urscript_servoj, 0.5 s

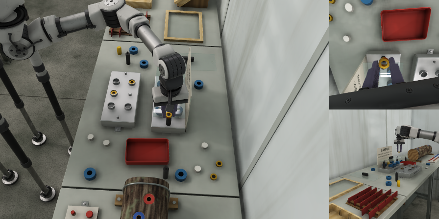R joints -40 101 88 83 80 93 17, 820 -18 163, 0 1 -100, -87 -50 -1, 23. Torso joints 630. Base. Camera 984 -621 968, -18 60 -78, 94 33 4
servoj([-0.6985, 1.7654, 1.5436, 1.4403, 1.3879, 1.6246, 0.3011])
rq_move(202)
set_torso([0.630])
set_base([0.000, 0.000, 0.0000])

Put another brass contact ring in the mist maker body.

servoj([-1.0244, 1.7696, 1.4626, 1.9234, 1.3438, 1.6091, 0.1363])
rq_move(211)
set_base([0.000, 0.000, -0.0001])
